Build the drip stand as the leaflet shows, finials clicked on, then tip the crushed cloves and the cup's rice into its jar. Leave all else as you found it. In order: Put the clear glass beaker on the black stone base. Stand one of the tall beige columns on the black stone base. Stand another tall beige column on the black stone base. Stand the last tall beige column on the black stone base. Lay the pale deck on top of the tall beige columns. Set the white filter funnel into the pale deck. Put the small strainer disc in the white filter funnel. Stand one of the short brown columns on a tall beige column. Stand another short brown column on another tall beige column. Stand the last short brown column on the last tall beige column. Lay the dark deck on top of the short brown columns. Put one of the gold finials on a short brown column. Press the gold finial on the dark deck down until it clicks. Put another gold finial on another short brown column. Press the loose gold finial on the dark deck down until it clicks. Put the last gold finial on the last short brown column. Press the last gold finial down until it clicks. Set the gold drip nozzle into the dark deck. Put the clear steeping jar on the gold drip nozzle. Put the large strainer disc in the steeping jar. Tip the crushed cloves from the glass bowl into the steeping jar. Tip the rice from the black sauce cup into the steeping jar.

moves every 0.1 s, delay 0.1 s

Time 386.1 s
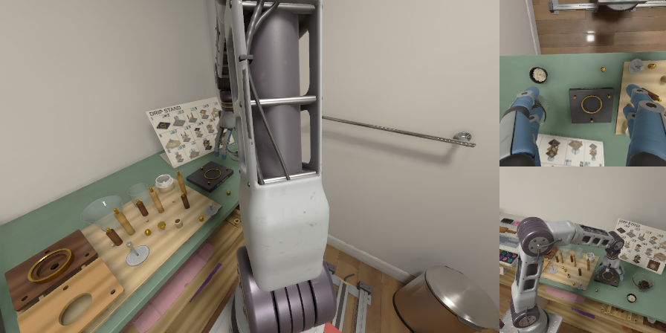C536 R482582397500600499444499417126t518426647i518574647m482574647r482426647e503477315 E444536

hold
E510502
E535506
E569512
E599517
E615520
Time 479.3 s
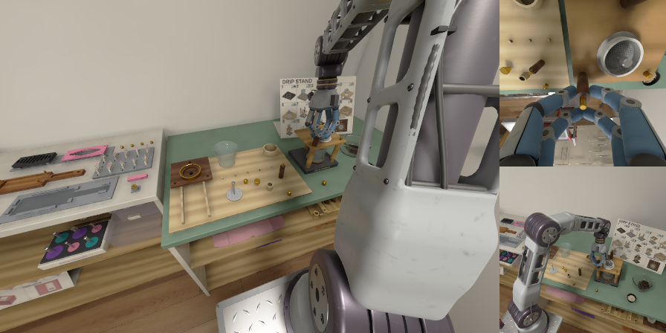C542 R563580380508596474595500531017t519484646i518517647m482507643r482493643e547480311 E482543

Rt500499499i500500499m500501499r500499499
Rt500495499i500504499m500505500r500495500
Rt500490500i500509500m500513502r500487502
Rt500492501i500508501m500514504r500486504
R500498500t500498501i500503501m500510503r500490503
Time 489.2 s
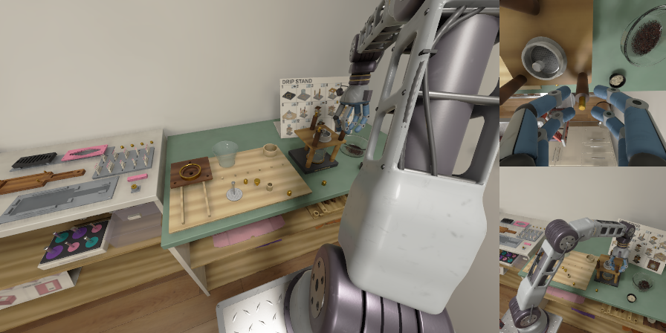C542 R593580390506597475595502531034t519475646i518525646m482522646r482479646e560489321 E482543

R499487500t500493500i500508500m500509500r500490500
R496474500t500490500i500511500m500511500r500488500
R491463499t500489500i500512500m500512500r500488500
R478463497501500500500t500488500i500512500m500512500r500488500
R462472494502500500500t500488500i500512500m500513500r500488500
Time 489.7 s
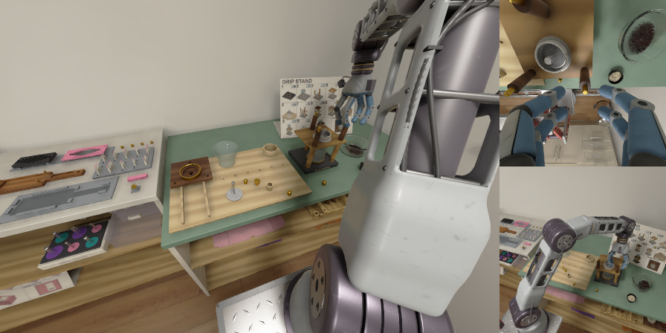C542 R591570390506597475595502531053t519465646i518535647m482534646r482466646e559487319 E482543

R450486493503500501500t500488500i500512500m500513500r500488500
R446499493t500489500i500512500m500513500r500488500
R445508493502500501500t500491500i500510500m500510500r500490500
R444509492503500501500
R444509492503500501500
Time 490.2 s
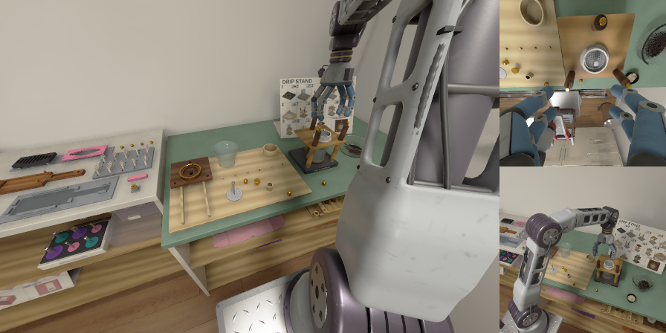C542 R566564387506598479595501531088t519448646i518552647m482552647r482448647e548480310 E482543

R445510493503500501500
R445510493503500502500
R445509493
R445510493502500501500
R445510493503500501500
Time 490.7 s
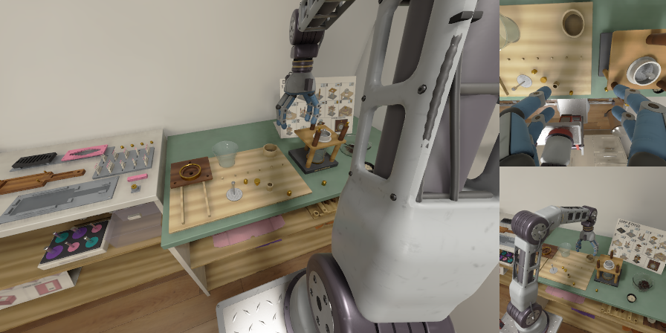C542 R537569383504599483595501531093t519445646i518555647m482555647r482446647e538477304 E482543

R445509492503500502500
R445509493503500502500
R445509493503500501500
R445510493502500501500
R445510493502500501500
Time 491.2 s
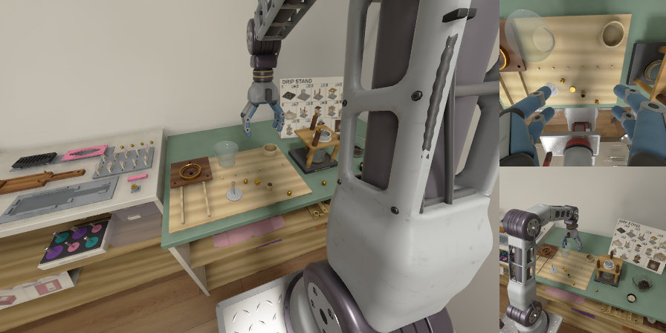C542 R508574379503599489595500531093t519445646i518555647m482555647r482446647e529476302 E482543

R445510493503501502500
R444510493503500502500
R445510493503500502500
R445509493503500501500
R445509492503500501500
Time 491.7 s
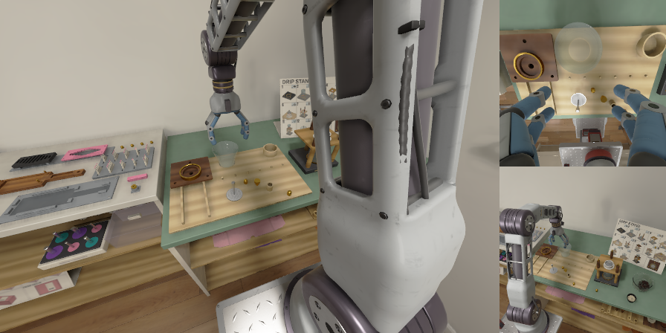C542 R478579375502600493595500531093t519445646i518555647m482555647r482446647e518479303 E482543

R445510493502500501500
R446512493502500502500
R449519494502500502500
R454527494502500501500
R467534496502500501500
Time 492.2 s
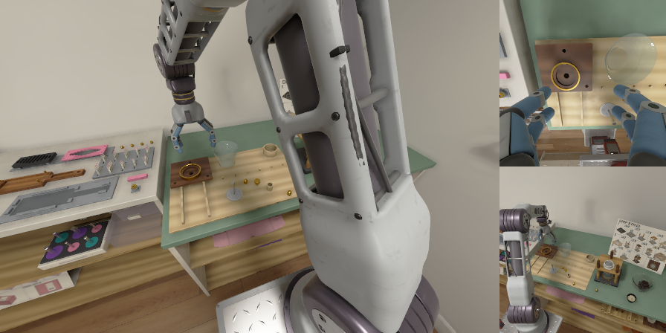C542 R450586371500600498595500531093t519445646i518555647m482555647r482446647e504485306 E482543

R480536497
R492532498
R497527499
R500518500
R500513501
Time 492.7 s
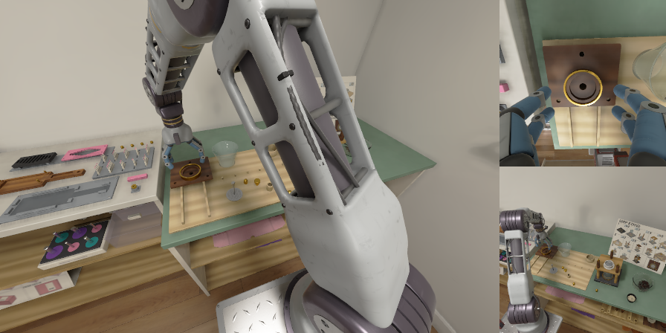C542 R440602370500600499595500531093t519445646i518555647m482555647r482446647e495491311 E482543

R500506500
R500504500
hold
hold
hold
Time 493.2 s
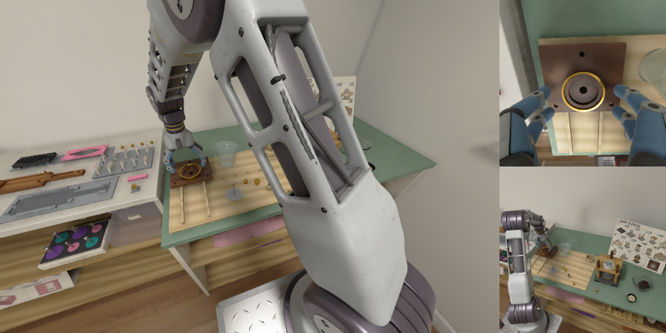C542 R440607370500600499595501531093t519445646i518555647m482555647r482446647e494493312 E482543

R500506501
R501513501
R501519500500500499500
R501520500
R500515500
